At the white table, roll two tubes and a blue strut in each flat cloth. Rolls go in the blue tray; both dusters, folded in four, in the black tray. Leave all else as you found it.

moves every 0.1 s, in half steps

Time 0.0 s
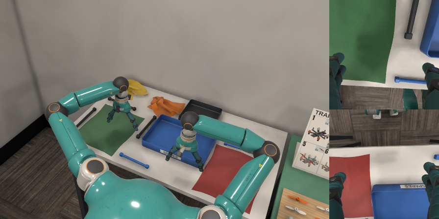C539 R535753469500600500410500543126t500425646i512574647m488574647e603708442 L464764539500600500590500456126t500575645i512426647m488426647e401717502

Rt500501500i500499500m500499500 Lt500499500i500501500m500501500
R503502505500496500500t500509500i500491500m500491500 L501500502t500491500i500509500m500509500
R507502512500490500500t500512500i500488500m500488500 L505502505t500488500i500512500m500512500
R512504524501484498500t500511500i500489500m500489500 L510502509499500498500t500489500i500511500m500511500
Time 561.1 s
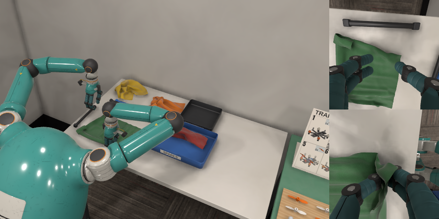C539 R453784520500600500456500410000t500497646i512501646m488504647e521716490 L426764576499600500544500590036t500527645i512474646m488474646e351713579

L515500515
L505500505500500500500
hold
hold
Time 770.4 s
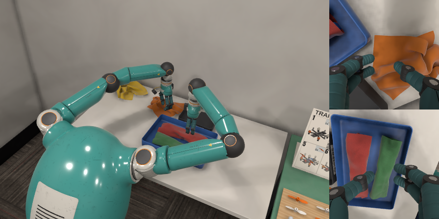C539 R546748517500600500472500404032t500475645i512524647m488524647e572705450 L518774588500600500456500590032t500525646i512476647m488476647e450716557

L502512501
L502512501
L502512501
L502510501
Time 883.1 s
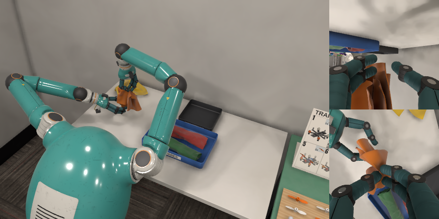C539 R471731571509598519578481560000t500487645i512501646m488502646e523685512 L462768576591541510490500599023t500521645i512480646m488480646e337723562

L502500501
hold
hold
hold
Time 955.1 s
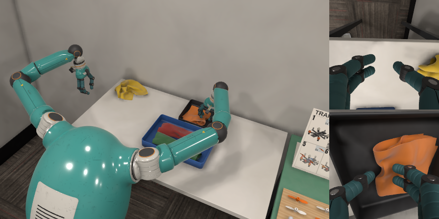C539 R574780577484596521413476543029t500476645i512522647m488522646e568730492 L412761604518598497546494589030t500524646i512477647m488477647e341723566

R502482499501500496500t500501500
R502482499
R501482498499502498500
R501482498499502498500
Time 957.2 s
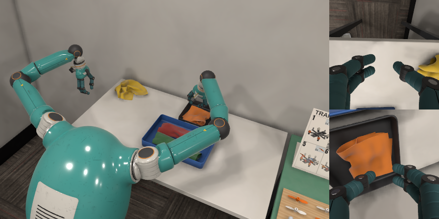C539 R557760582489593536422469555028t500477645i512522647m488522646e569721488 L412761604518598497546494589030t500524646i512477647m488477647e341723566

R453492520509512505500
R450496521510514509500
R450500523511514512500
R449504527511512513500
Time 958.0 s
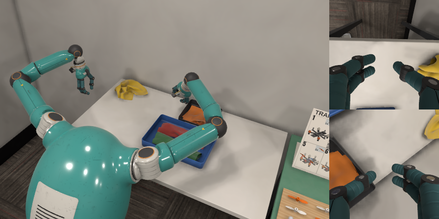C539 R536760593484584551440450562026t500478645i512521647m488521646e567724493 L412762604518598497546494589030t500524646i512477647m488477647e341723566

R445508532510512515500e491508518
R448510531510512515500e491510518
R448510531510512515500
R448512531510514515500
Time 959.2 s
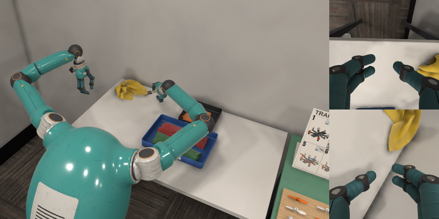C539 R505769613476568570471426561026t500478645i512521647m488521646e557734508 L412761604518598497546494589030t500524646i512477647m488477647e342724566

R471526521502504507500
R474522520503504505500e480512519
R476522518503504505500e481510517
R478520519503504505500
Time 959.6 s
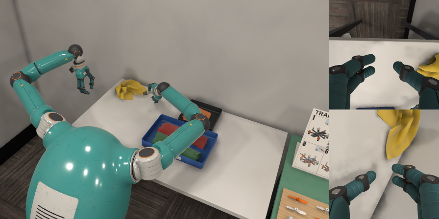C539 R499774618475565571476424561026t500478645i512521647m488521646e552737512 L412761604518598497546494589030t500524646i512477647m488477647e341723566

R481522515
R489510509502502501500
R498502501
hold
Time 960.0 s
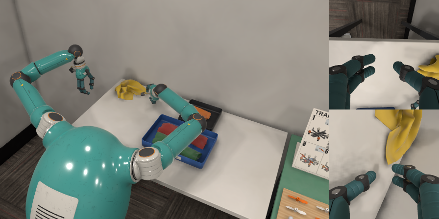C539 R496777620475564572478424561026t500478645i512521647m488521646e550739514 L412761604518598497546494589030t500524646i512477647m488477647e341723566

R500500500
hold
hold
R500500506498496499500
R501502511498494499500
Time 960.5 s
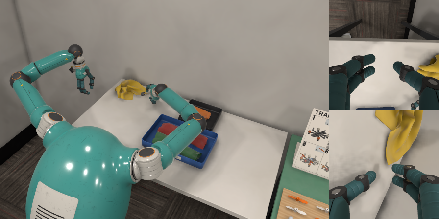C539 R496777621474565572477424561026t500478645i512521647m488521646e550739514 L412761604518598497546494589030t500524646i512477647m488477647e341723566

R500504515498492499500
R499506516496490499500
R500506521494490498500
R500506523494488498500
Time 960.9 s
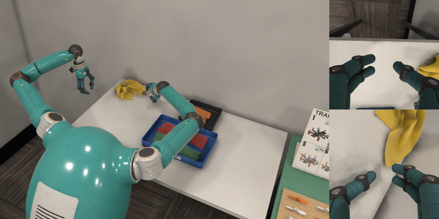C539 R496778624470567568472426561026t500478645i512521647m488521646e547739517 L412761604518598497546494589030t500524646i512477647m488477647e341723566

R502508523496488499500
R500508523496488499500
R500508523497488497500
R500506523497488497500
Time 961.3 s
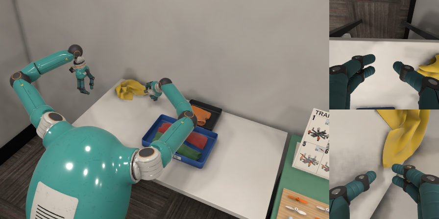C539 R496780629465570563465428560026t500478645i512521647m488521646e541741521 L412761604518598497546494589030t500524646i512477647m488477647e341723566

R501506519496490499500
R501506519496490499500
R501504517496492499500
R499504512497494497500
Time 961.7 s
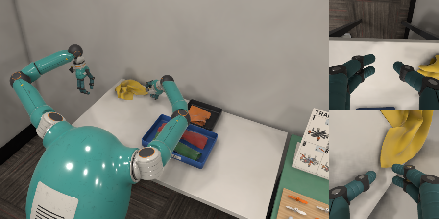C539 R496781633461572558461430560026t500478645i512521647m488521646e533742525 L412761604518598497546494589030t500524646i512477647m488477647e341723566

R500502506
R501500502500498500500
hold
hold
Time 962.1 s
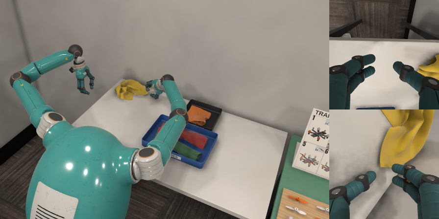C539 R496781634461572557460431560026t500478645i512521647m488521646e531742526 L412761604518598497546494589030t500524646i512477647m488477647e341723566

hold
R500502500
R500504500
R499504502
R498504501
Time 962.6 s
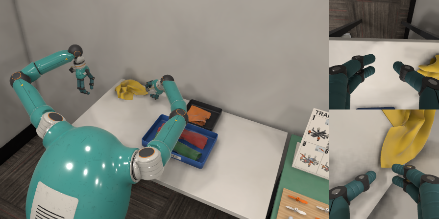C539 R496781634461572557460431560026t500478645i512521647m488521646e531743526 L412761604518598497546494589030t500524646i512477647m488477647e341723566

R498504501
R500506500500502500500
R500506500
R500506500
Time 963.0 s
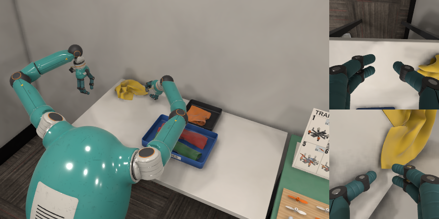C539 R496782634461572558460430560025t500479645i512521647m488521646e530743526 L412761604518598497546494589030t500524646i512477647m488477647e341723566

R499508502
R500500500
Rt500497501
hold
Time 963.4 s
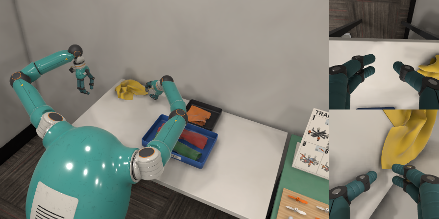C539 R496782634461572558460431560025t500479645i512521647m488521646e530743526 L412761604518598497546494589030t500524646i512477647m488477647e341723566

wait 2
Rt500497501
hold
R499500502501498498500
R496500505503496497500
R494502507503496497500t500497501
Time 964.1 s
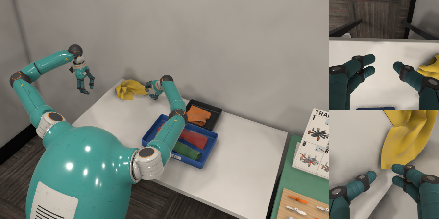C539 R496782634461572558459430559026t500478645i512521647m488521646e530743527 L412761604518598497546494589030t500524646i512477647m488477647e341723566

R491502508503496497500
R490502507501496496500
R489500509
R489500509501498498500
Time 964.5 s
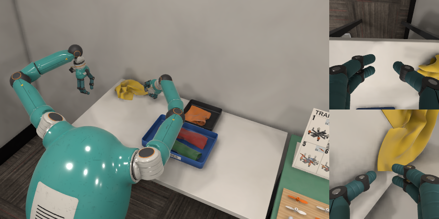C539 R494782636462572557456431557026t500478646i512521647m488521646e526742528 L412761604518598497546494589030t500524646i512477647m488477647e341723566

R490498507
R492498506
R492498506
R492498506
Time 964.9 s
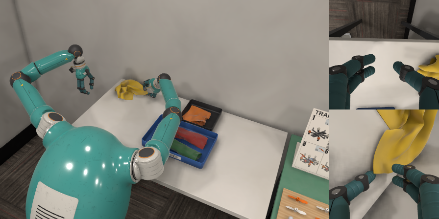C539 R492782637462572557455431557027t500477646i512521647m488521646e523742529 L412761604518598497546494589030t500524646i512477647m488477647e341723566

R495498505
hold
R500498500t500501499
Rt500502499
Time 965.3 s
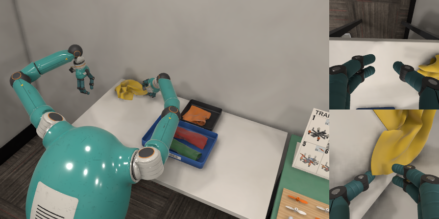C539 R492781638461572557455431557028t500476646i512521647m488521646e522742530 L412761604518598497546494589030t500524646i512477647m488477647e341723566

hold
hold
R498500501501498502500
R495500503501496502500
R491502502501494502500
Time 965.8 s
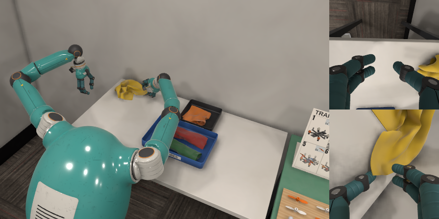C539 R491781638460571557455430556026t500478645i512521647m488521646e521742530 L412761604518598497546494589030t500524646i512477647m488477647e341723566

R489502501501494502500
R489502501501494502500
R489500503501494502500
R488500505501494502500
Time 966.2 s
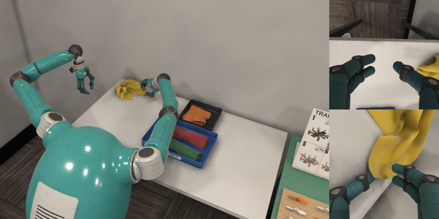C539 R489781638456570556454429553026t500478645i512521647m488521646e518742531 L412761604518598497546494589030t500524646i512477647m488477647e341723566

R488500505503494503500
R490500506503494503500
R491500504501494502500
R491498504499494502500e446480507
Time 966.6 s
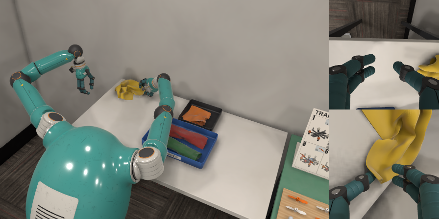C539 R486781639452568555453427549026t500478645i512521647m488521646e512741532 L412761604518598497546494589030t500524646i512477647m488477647e341723566

R494500500500496500500e437478509
R498498501e457486504
Re485494500
hold
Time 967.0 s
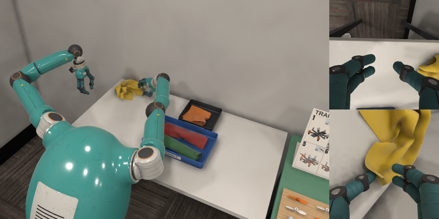C539 R485781639451568555452427548026t500478645i512521647m488521646e504739534 L412761604518598497546494589030t500524646i512477647m488477647e341723566

R500498500
R498500499500500500500
hold
R500500500
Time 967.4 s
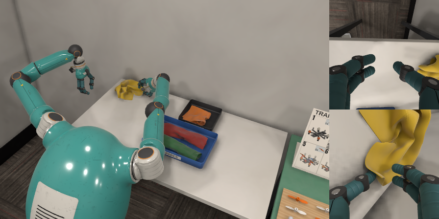C539 R485781640451568555452427548026t500478645i512521647m488521646e503738534 L412761604518598497546494589030t500524646i512477647m488477647e341723566

hold
hold
Rt500504500i500495500m500496500
Ri500494500
Rt500504500i500494500m500495500
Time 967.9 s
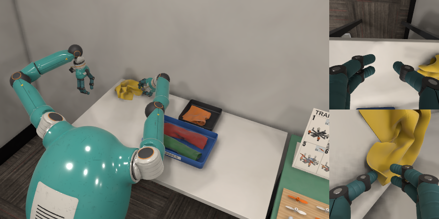C539 R485781639451568555452427548021t500480645i512518647m488519646e503738534 L412761604518598497546494589030t500524646i512477647m488477647e341723566

Rt500504500i500494500m500495500
Rt500504500i500494499m500495500
Rt500504500i500494499m500495500
Rt500504500i500495500m500495500
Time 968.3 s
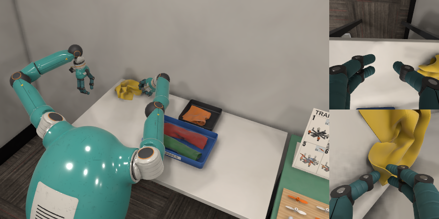C539 R485781640451568555452427548009t500485645i512510646m488513647e503738534 L412761604518598497546494589030t500524646i512477647m488477647e341723566

Rt500504500i500495500m500495500
Rt500504500i500496500m500495500
Rt500504500i500495500m500495500
Rt500504500i500495500m500495500
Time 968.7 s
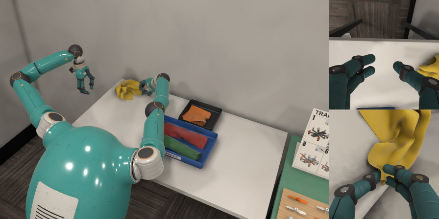C539 R485781640451568555452427548000t500490645i512505647m488507647e503738534 L412761604518598497546494589030t500524646i512477647m488477647e341723566

Rt500505500i500495500m500495500
Rt500505500i500495500m500495500
Rt500506500m500495500
Rt500507497i500493497m500495498
Rt500518491i500484492m500487493
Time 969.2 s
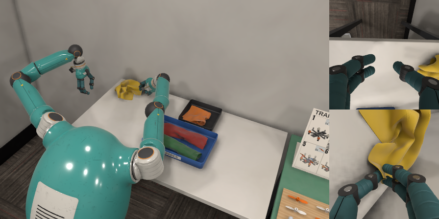C539 R485781640451568555452427548000t500491647i512505648m488503648e503738534 L412761604518598497546494589030t500524646i512477647m488477647e341723566

Rt500527484i500477487m500479488
Rt500529482i500475486m500478488
hold
hold
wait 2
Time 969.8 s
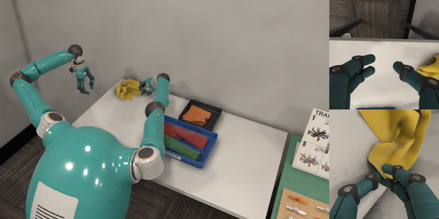C539 R485781640451568555452427548000t500492646i512504648m488500646e503738534 L412761604518598497546494589030t500524646i512477647m488477647e341723566

hold
hold
hold
hold
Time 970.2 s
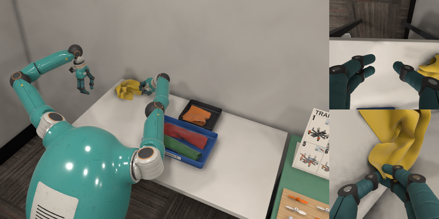C539 R485781640451568555452427548000t500492646i512504648m488500646e503738534 L412761604518598497546494589030t500524646i512477647m488477647e341723566

hold
hold
hold
hold
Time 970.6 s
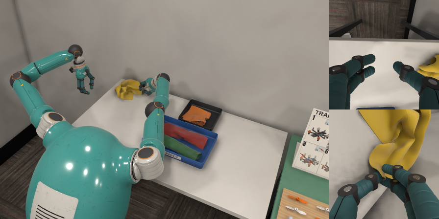C539 R485781640451568555452427548000t500492646i512504648m488500646e503738534 L412761604518598497546494589030t500524646i512477647m488477647e341723566

hold
hold
hold
hold
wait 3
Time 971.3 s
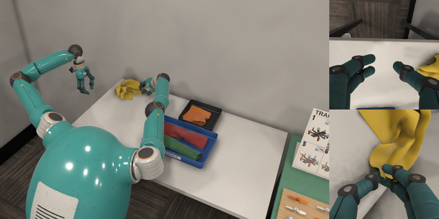C539 R485781640451568555452427548000t500492646i512504648m488500646e503738534 L412761604518598497546494589030t500524646i512477647m488477647e341723566

hold
hold
hold
hold
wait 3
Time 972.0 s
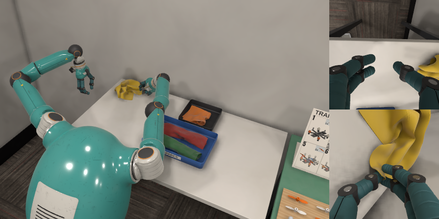C539 R485781640451568555452427548000t500492646i512504648m488500646e503738534 L412761604518598497546494589030t500524646i512477647m488477647e341723566

hold
hold
hold
hold
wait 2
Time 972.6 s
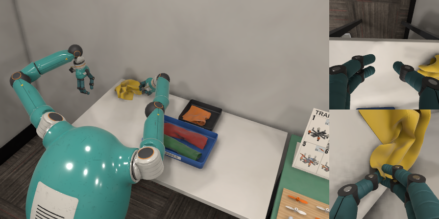C539 R485781640451568555452427548000t500492646i512504648m488500646e503738534 L412761604518598497546494589030t500524646i512477647m488477647e341723566

hold
hold
hold
hold
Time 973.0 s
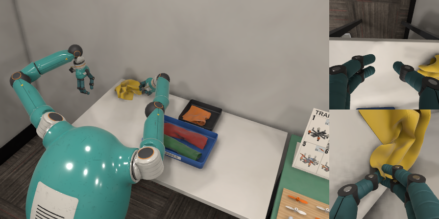C539 R485781640451568555452427548000t500492646i512504648m488500646e503738534 L412761604518598497546494589030t500524646i512477647m488477647e341723566

hold
hold
hold
hold
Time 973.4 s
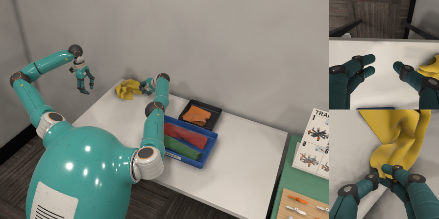C539 R485781640451568555452427548000t500492646i512504648m488500646e503738534 L412761604518598497546494589030t500524646i512477647m488477647e341723566

hold
hold
hold
hold
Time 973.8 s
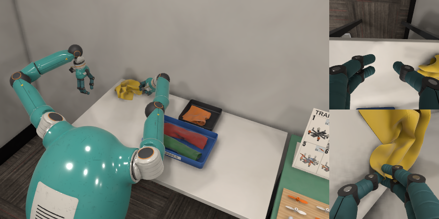C539 R485781639451568555452427548000t500492646i512504648m488500646e503738534 L412761604518598497546494589030t500524646i512477647m488477647e341723566

hold
hold
hold
hold
hold
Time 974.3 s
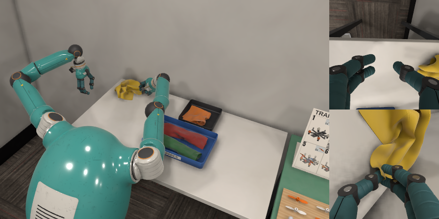C539 R485781640451568555452427548000t500492646i512503648m488500646e503738534 L412761604518598497546494589030t500524646i512477647m488477647e341723566

hold
hold
hold
hold
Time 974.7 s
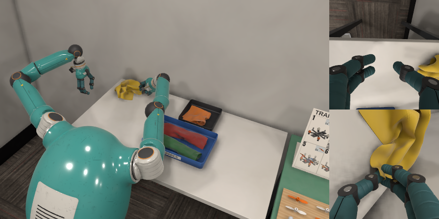C539 R485781640451568555452427548000t500493646i512503648m488500646e503738534 L412761604518598497546494589030t500524646i512477647m488477647e341723566

hold
hold
hold
hold
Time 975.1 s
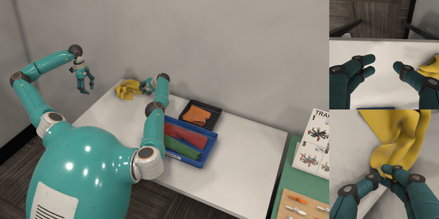C539 R485781640451568555452427548000t500493646i512503647m488500646e503738534 L412761604518598497546494589030t500524646i512477647m488477647e341723566

hold
hold
hold
hold
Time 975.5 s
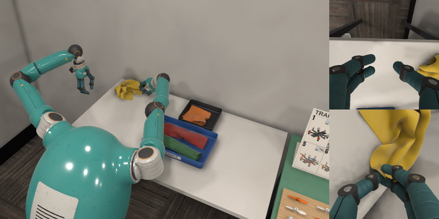C539 R485781640451568555452427548000t500493646i512503647m488500646e503738534 L412761604518598497546494589030t500524646i512477647m488477647e341723566

hold
hold
hold
hold
hold
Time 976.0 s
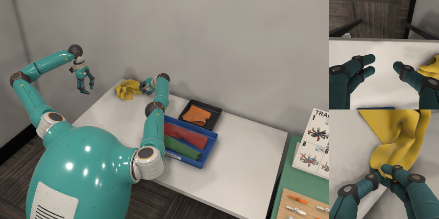C539 R485781640451568555452427548000t500493646i512503647m488500646e503738534 L412761604518598497546494589030t500524646i512477647m488477647e341723566

hold
hold
hold
hold
hold
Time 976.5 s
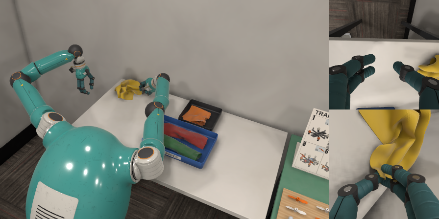C539 R485781640451568555452427548000t500493646i512503647m488500646e503738534 L412761604518598497546494589030t500524646i512477647m488477647e341723566

hold
hold
hold
hold
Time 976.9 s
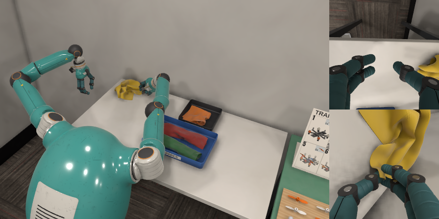C539 R485781640451568555452427548000t500493646i512503647m488500646e503738534 L412761604518598497546494589030t500524646i512477647m488477647e341723566

R503490503503500497500e553514496
R502484499504500493500e596524486
R503488488503500490500
R498486485505500491500
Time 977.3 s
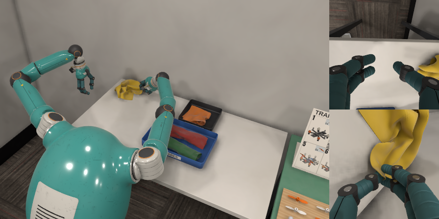C539 R486779639454569556449428547000t500493646i512503647m488500646e517741531 L413762604518598497546494589030t500524646i512477647m488477647e341723566

R498478487507500491500
R500480485505500491500
R499478487505500489500
R499476487505500489500
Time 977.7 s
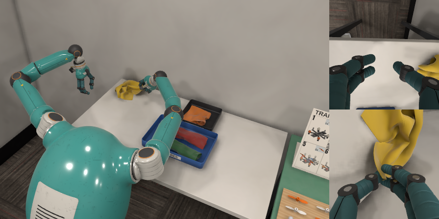C539 R486775636460570559444430544000t500493646i512503647m488500646e526739529 L412761604518598497546494589030t500524646i512477647m488477647e341723566

R498476485506500487500
R499474483506500487500
R499474483504496487500
R499474483502494484500
